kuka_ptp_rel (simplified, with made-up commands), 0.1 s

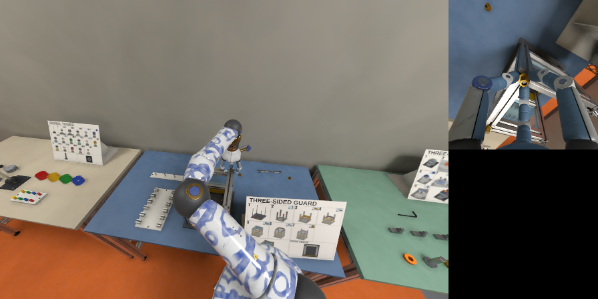R joints -68 70 -89 87 70 90 160, 527 211 256, -1 0 -100, -100 -2 1, 18, tips 0 -16 146, 16 9 146, -14 10 146. Torso joints 582. Base. Camera 23 165 853, 73 12 -67, 16 -99 0

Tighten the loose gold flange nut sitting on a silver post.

PTP_REL {A1 -0.12, A2 -1.16, A3 0.86, A4 0.08, A5 -1.14, A6 -0.98, A7 -8.11}
GRIP(19.6)
SET_middle({middle_x -0.4, middle_y -1.1, middle_z 0.5})
